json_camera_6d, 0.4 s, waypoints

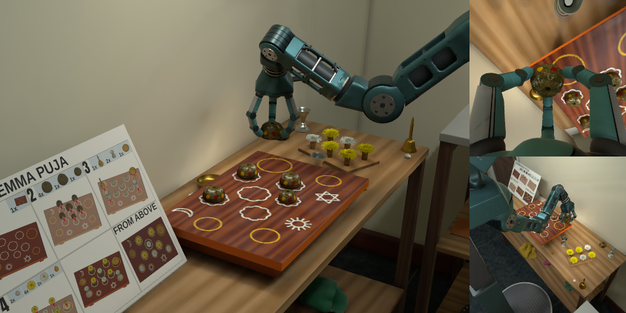R 91 -68 1729, -3 92 40, -4 40 -92, 51, tips 0 -34 152, 29 17 152, -29 17 152. Base. Camera 763, 3 -92 -40
{"arm": {"position": [0.091, -0.068, 1.729], "rotation": [0.999, 0.046, -0.027, -0.043, 0.400, -0.915], "gripper": 0.051, "thumb": [0.000, -0.034, 0.152], "index": [0.029, 0.017, 0.152], "middle": [-0.029, 0.017, 0.152]}, "base": [0.000, 0.000, 0.000]}

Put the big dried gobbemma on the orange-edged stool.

{"arm": {"position": [0.057, -0.005, 1.597], "rotation": [0.999, 0.013, 0.046, 0.037, 0.398, -0.917], "gripper": 0.037, "thumb": [0.000, -0.026, 0.150], "index": [0.019, 0.011, 0.149], "middle": [-0.018, 0.010, 0.149]}, "base": [0.000, 0.000, 0.000]}
